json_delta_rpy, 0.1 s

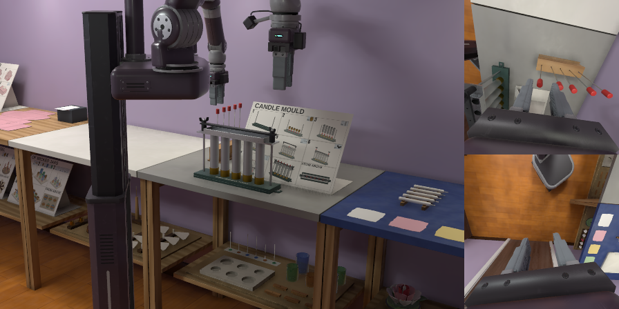R 299 -387 470, 0 0 -100, 42 91 0, 47. L 216 616 253, 0 -1 -100, 64 77 -1, 36. Base. Camera 66 -1661 649, 9 96 -26, 100 -9 1

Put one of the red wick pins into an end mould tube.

{"left": {"position": {"x": 2.1, "y": -1.9, "z": -3.0}}}
